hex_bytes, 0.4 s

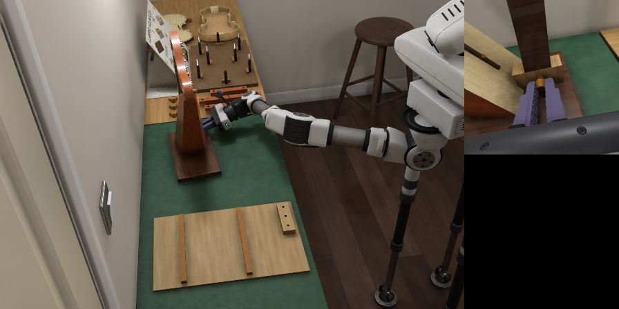R -202 1125 1594, -91 34 -21, -23 -1 97, 11. Camera 1166, -4 62 79, 100 7 0

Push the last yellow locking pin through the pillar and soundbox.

8227FF85F800800800C29
